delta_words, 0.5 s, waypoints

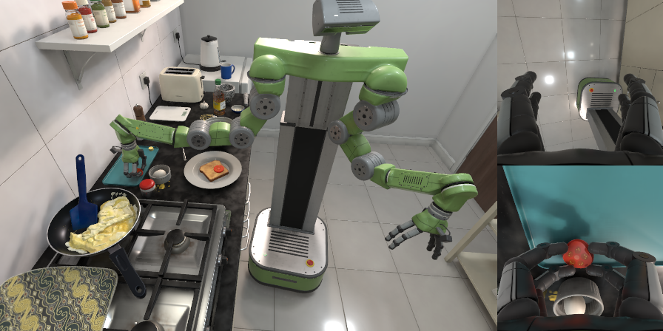R -491 831 919, 0 100 1, 7 -1 100, 26, tips 19 -23 130, 18 19 129, -18 16 129, -18 -16 128. L 568 777 509, -19 97 -15, -98 -17 13, 126, tips 18 74 147, 18 -74 147, -18 -74 147, -18 74 147. Base. Camera 848, 2 65 76, 100 -2 0

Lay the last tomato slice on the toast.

R right 17 down 2 near 1 tipaway 0 close 15t500502501i500499501m500502502r500497502 L right 1 B500500500
